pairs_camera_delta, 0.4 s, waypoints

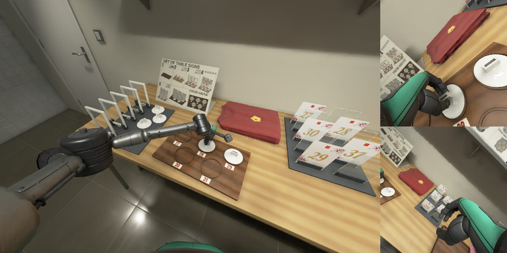R 487 10 151, 0 72 69, 29 -66 69, 22, tips 15 28 124, 24 65 125, 6 65 125, -10 40 66, -21 39 59. L 89 74 682, -8 70 71, -49 59 -64, 8, tips 15 -34 124, 24 -58 125, 6 -57 125, -11 -43 56, -22 -42 51. Base. Head 4 41. Camera 566, 0 -73 -68

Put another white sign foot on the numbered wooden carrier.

R: position x=+0 y=+0 z=+1 rotation rx=-0.3 ry=+0.0 rz=+0.0 grip=+1 thumb thumb_x=+0 thumb_y=+0 thumb_z=+0 index index_x=+0 index_y=+0 index_z=+0 middle middle_x=+0 middle_y=+0 middle_z=+0 ring ring_x=+0 ring_y=+0 ring_z=+0 little little_x=+1 little_y=+0 little_z=-1 | L: position x=+0 y=-1 z=-1 grip=+3 thumb thumb_x=+0 thumb_y=+1 thumb_z=+0 index index_x=+0 index_y=-2 index_z=+0 middle middle_x=+0 middle_y=-1 middle_z=+0 ring ring_x=+0 ring_y=+1 ring_z=+0 little little_x=+1 little_y=+0 little_z=+1 | base forward=+0 left=+0 turn_left=+0.0
